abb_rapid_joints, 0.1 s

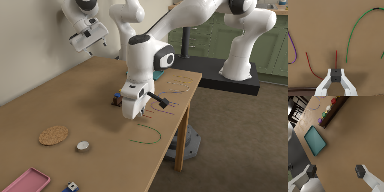R joints -10 -17 -6 159 50 54 92, 422 -367 953, 13 62 -77, 62 -66 -43, 80. L joints 25 53 4 72 -4 53 -63, 730 7 839, 2 -1 -100, 100 -5 3, 0. Camera 1285 251 1292, -78 -32 -53, -37 93 -2
T_ROB_R: MoveAbsJ [-10.2,-17.1,-5.6,158.8,49.5,53.6,92.2], vmax, fine, tool0;
T_ROB_R: g_MoveTo 80.0;
T_ROB_L: MoveAbsJ [25.2,53.1,3.7,72.1,-3.8,53.4,-63.4], vmax, fine, tool0;
T_ROB_L: g_MoveTo 0.1;

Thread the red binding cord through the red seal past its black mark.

T_ROB_R: MoveAbsJ [-10.1,-17.2,-5.6,158.8,49.5,53.5,92.3], vmax, fine, tool0;
T_ROB_L: MoveAbsJ [27.5,48.0,0.4,75.2,-0.7,53.1,-54.8], vmax, fine, tool0;
T_ROB_L: g_MoveTo 1.8;
